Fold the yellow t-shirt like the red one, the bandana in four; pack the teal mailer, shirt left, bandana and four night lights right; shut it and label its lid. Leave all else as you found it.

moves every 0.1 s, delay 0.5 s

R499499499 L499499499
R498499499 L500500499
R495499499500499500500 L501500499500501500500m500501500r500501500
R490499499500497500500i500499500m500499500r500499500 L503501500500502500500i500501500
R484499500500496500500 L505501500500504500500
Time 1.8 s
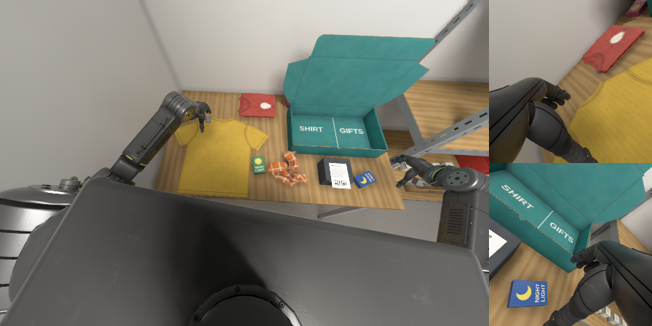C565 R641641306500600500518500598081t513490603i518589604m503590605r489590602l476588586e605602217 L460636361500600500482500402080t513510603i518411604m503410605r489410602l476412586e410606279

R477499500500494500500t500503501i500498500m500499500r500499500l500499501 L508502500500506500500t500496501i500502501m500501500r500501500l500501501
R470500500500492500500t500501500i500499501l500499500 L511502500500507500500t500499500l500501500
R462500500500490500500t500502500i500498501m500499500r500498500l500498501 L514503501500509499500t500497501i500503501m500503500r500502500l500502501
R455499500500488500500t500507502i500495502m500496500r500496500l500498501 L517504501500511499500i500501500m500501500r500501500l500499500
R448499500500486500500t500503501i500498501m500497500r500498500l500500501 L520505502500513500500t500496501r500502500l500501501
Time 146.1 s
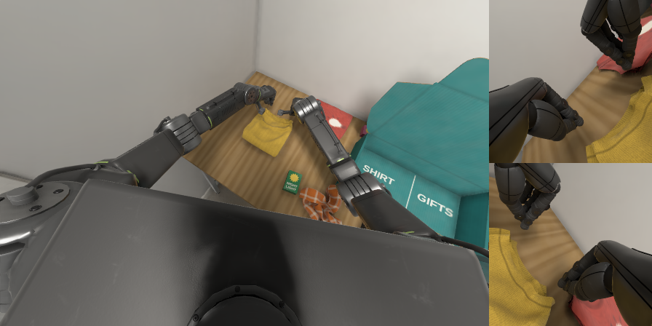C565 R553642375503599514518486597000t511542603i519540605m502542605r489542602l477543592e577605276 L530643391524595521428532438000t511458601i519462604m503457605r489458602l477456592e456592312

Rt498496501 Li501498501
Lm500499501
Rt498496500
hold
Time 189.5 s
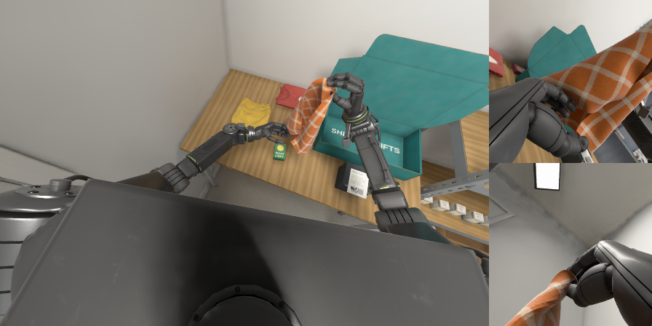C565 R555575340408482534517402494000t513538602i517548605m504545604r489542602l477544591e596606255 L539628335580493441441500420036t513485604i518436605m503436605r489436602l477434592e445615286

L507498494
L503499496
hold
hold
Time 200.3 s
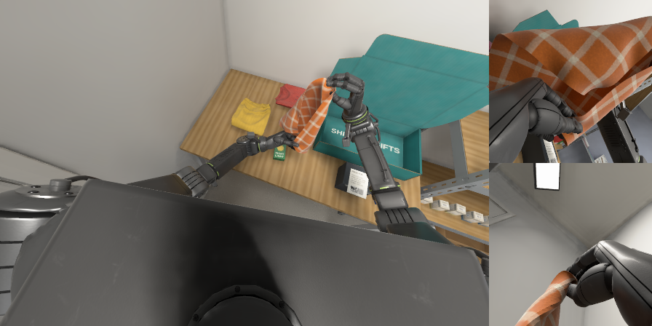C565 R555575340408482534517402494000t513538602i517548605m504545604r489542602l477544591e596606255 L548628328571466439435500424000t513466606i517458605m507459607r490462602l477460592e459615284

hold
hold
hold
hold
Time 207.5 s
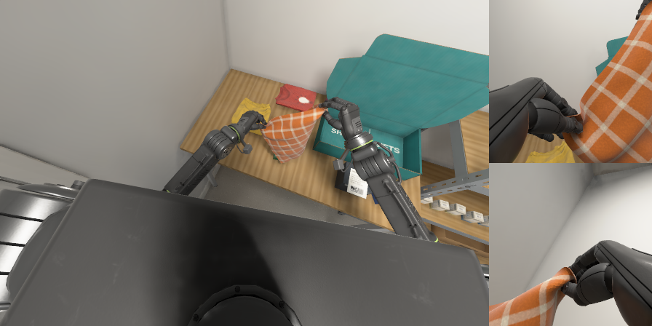C565 R557592336451541577493410543000t513539602i517548605m503545604r489542602l476543591e605603224 L518620344564570530478555419000t513466606i518458605m507459607r490462602l477460592e433621260

R494511498493509495500 L489492506
R493511498493509495500 L489492506
R494511498493509495500 L489492506
R493511498492509494500 L489491506
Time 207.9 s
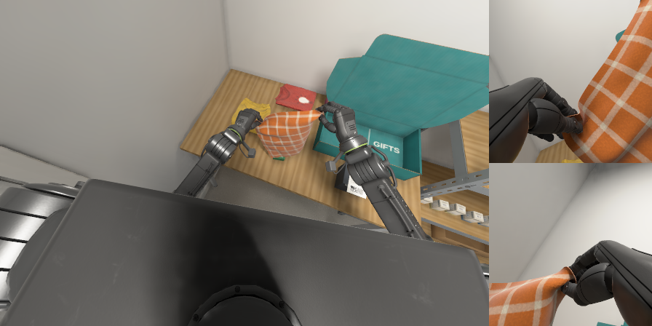C565 R557596335462550578493414551000t513539602i517548605m503545604r489542602l476543591e605603222 L514618347549572549478565427000t513466606i518459605m507460607r490462602l477460592e438622255

R493511499492509494500 L489491506
R493512499492509495500 L490491506
R493511499493509495500 L491493506
R494509499494508496500 L493493505
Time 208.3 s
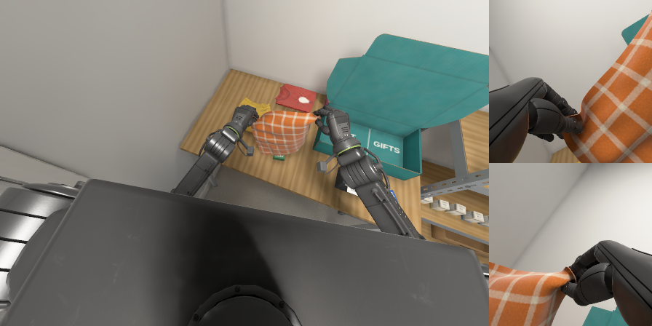C565 R555600335474559577494420559000t513539602i517548605m503545604r489542602l476543591e603604222 L510616349544572554478567429000t513466606i518459605m507460607r490462602l477460592e436622257

R494508499495507496500 L494493504
R495507499495506497500 L495494503
R495506499496505497500 L495495502
R496505499497504497500 L496496502
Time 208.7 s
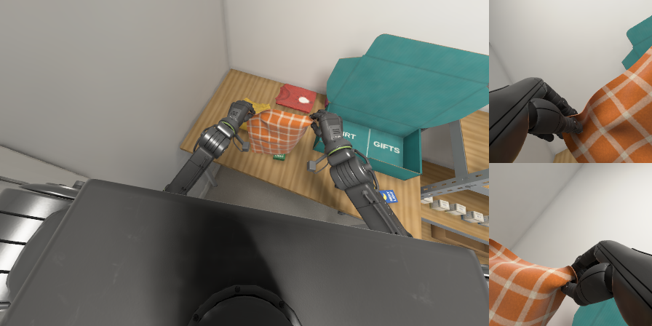C565 R554604335486567573496426567000t513539602i517548605m503545604r489542602l476543591e600607224 L507613351544572554478567429000t513466606i518459605m507460607r490462602l477460592e433621259

R497504499498503498500 L497496501
R498503499498502499500 L497497500
L498498500
hold
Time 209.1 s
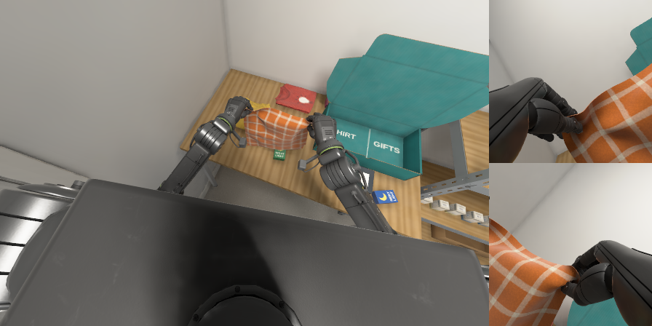C565 R553608335495572569499430572000t513539602i517548605m503545604r489542602l476543591e596611226 L505611353544572554478567429000t513466606i518459605m507460607r490462602l477460592e431620262

hold
hold
hold
hold
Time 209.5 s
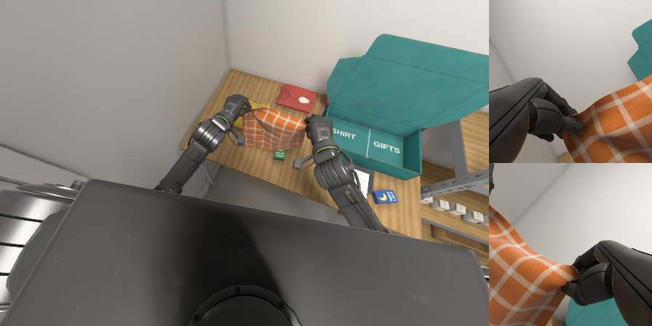C565 R552610335499574567500433574000t513539602i517548605m503545604r489542602l476543591e593612227 L504610354544572554478567429000t513466606i518459605m507460607r490462602l477460592e430620263

hold
hold
hold
hold
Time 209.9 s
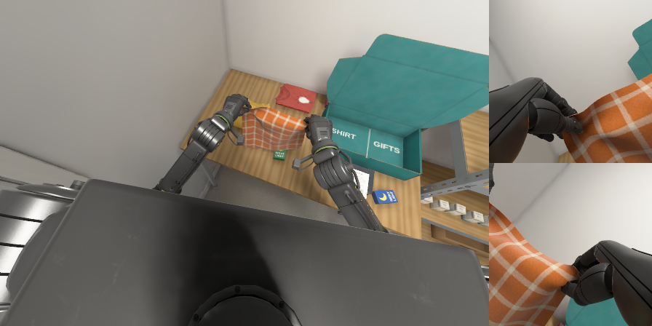C565 R552610335500574567500433574000t513539602i517548605m503545604r489542602l476543591e593613227 L504610354544572554478567429000t513466606i518459605m507460607r490462602l477460592e430620263

hold
hold
hold
R498500498 L498499498
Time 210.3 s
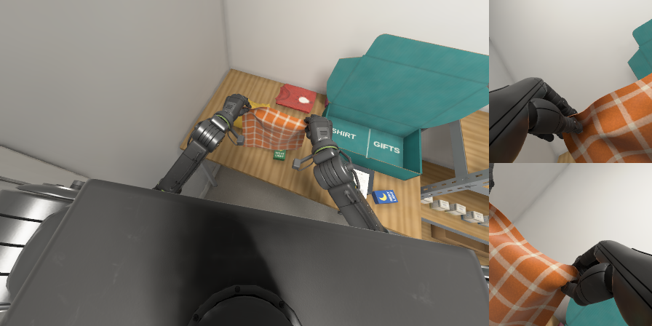C565 R552610335500574567500433574000t513539602i517548605m503545604r489542602l476543591e593613227 L504610354544572554478567429000t513466606i518459605m507460607r490462602l477460592e430620263

R496500498 L496500498
R493501497 L493501497
R489502496500501500500 L489502497501500501500
R485504495e487507499 L484503496
R481505494500502500500e483508499 L480504495501499501500
R479507494e480509498 L477504495
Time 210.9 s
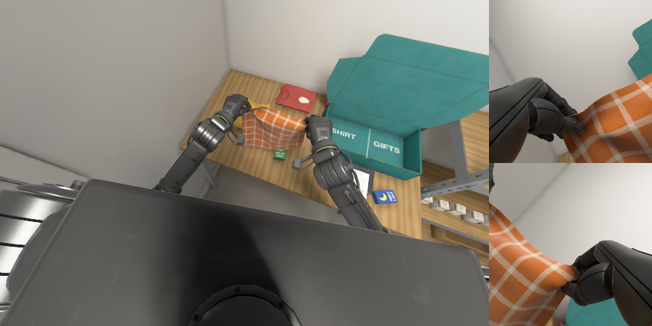C565 R551610334500574567500433574000t513539602i517548605m503545604r489542602l476543591e593613227 L503610354544572554478567429000t513466606i518459605m507460607r490462602l477460592e430620263

R477507493e477510497 L476505495501499501500
R476507493500501500500e476510496 L476505494
R476507493500502500500e475509495 L476505494501499501500
R476507493e475508495 L475505494
